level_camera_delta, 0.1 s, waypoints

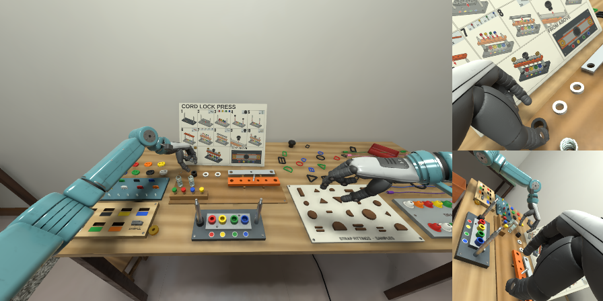R 270 298 244, -35 93 15, -85 -38 37, 26, tips 15 19 124, 15 75 125, 6 44 74. L -149 427 490, 36 92 -15, -37 -1 -93, 25, tips 15 -19 124, 15 -75 125, 6 -44 74. Base. Head 0 35. Camera 499, 0 58 81, 100 0 0

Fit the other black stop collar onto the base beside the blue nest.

R500500500500501500500t500499500i500500500m500500499 L501528507501495501499t500500500i500500500m500500500 B500500500 E500501
